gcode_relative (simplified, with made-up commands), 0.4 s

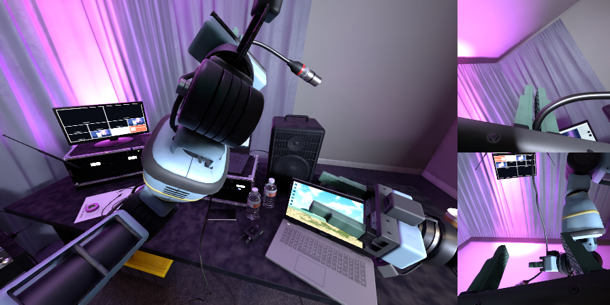R 408 -86 502, 32 93 16, -92 35 -16, 75. L 492 99 755, 89 11 44, 40 -66 -63, 5. Head 14 26. Camera 136 22 697, 87 22 -44, 25 -97 0

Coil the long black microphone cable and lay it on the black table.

T1 G91 G1 X-7.1 Y4.6 Z-28.6 A-4.3 B0.9 C-2.7 S74.6
T2 G91 G1 X0.0 Y0.0 Z0.0 A0.0 B0.0 C0.0 S0.4
